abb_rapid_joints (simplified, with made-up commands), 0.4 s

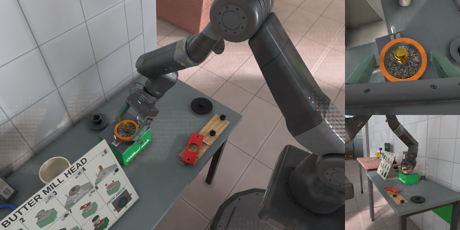R joints 3 59 71 60 51 69, 667 88 126, 26 66 -70, 93 -37 0, 95. Torso joints 412. Base. Camera 284 481 868, 29 -55 -78, -87 -50 3
MoveAbsJ [2.9,58.5,71.3,60.1,51.3,68.6], v10, fine, tool0;
g_MoveTo 94.8;
Set_torso [412.2];
Set_base [0.0,0.0,0.0];

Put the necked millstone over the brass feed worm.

MoveAbsJ [5.0,54.4,69.5,57.3,55.4,73.9], v150, fine, tool0;
g_MoveTo 59.8;
Set_base [0.2,0.2,0.0];
